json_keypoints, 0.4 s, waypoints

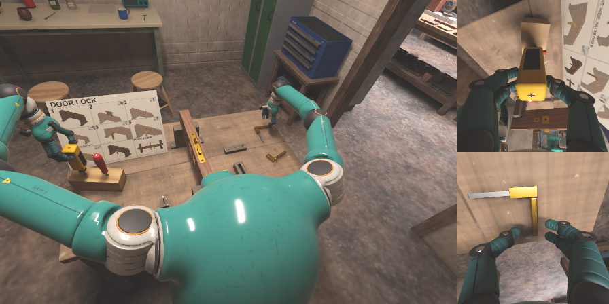R 606 -467 69, 13 -6 -99, 99 -6 13, 40, tips 0 -29 145, 12 28 147, -12 28 146. L 489 441 205, -13 -29 -95, 94 -34 -3, 36, tips 0 26 145, 12 -28 147, -12 -26 146. Base. Camera -170 162 856, 58 -31 -75, -35 -93 11
{"right": {"points": [590.8, -460.4, 187.7, 576.4, -465.3, 64.9, 635.7, -468.9, 72.7], "thumb": [0.0, -29.1, 145.3], "index": [11.5, 28.0, 146.7], "middle": [-11.5, 27.9, 146.5]}, "left": {"points": [505.4, 475.7, 318.6, 515.7, 431.3, 204.1, 462.9, 450.2, 205.8], "thumb": [0.0, 25.8, 145.0], "index": [11.5, -28.4, 146.8], "middle": [-11.5, -26.5, 146.4]}, "base": [0.0, 0.0, 0.000]}

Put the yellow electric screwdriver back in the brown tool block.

{"right": {"points": [591.8, -459.6, 187.0, 577.2, -464.5, 64.3, 636.6, -468.1, 72.0], "thumb": [0.0, -29.2, 145.3], "index": [11.5, 27.6, 146.6], "middle": [-11.5, 28.0, 146.4]}, "left": {"points": [506.7, 476.4, 317.2, 509.5, 434.6, 202.8, 471.0, 448.3, 204.2], "thumb": [0.0, 1.1, 135.9], "index": [11.5, -7.1, 140.7], "middle": [-11.5, -8.0, 140.6]}}
